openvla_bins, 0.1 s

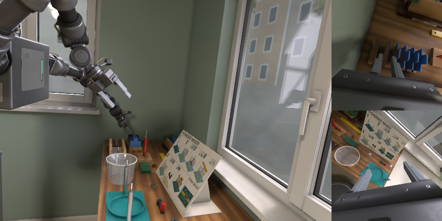R -184 -41 859, 59 71 38, 77 -34 -55, 90. L -282 171 1731, 50 81 29, 26 18 -95, 23. Base. Camera 580, 10 -98 -16

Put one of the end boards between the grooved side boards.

128 128 128 128 128 128 208 131 135 130 129 129 128 54 128 128 128
